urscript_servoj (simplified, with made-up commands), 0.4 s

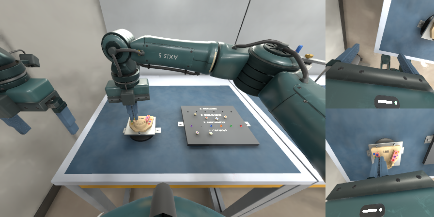R joints 101 -2 -87 79 -78 95 -106, 410 95 72, -2 0 -100, 14 -99 0, 3. L joints -7 125 26 128 -53 81 -134, 311 277 124, 0 0 -100, 0 -100 0, 110. Torso joints 273. Base. Head 0 40. Camera 114 0 351, 77 0 -64, 0 -100 0
right: servoj([1.7710, -0.0335, -1.5126, 1.3873, -1.3671, 1.6568, -1.8461])
right: rq_move(248)
left: servoj([-0.1298, 2.1769, 0.4549, 2.2399, -0.9263, 1.4092, -2.3439])
left: rq_move(0)
set_torso([0.273])
set_base([0.000, 0.000, 0.0000])
set_head([0.0014, 0.6967])

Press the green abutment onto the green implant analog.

right: rq_move(213)
set_base([0.000, 0.000, -0.0001])
